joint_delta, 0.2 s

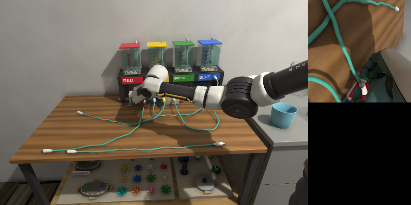R joints 37 31 53 7 -53 -40, 554 -619 28, -8 -66 -74, 95 17 -25, 8, tips 18 30 107, 18 64 108, 7 44 74, -10 40 66, -21 39 59. Torso joints 337. Base. Camera 378 158 466, 14 -87 -48, -99 -14 -4

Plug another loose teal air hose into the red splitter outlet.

R518496472494505496499t500502500i500497500m500500500r500500500l499500500
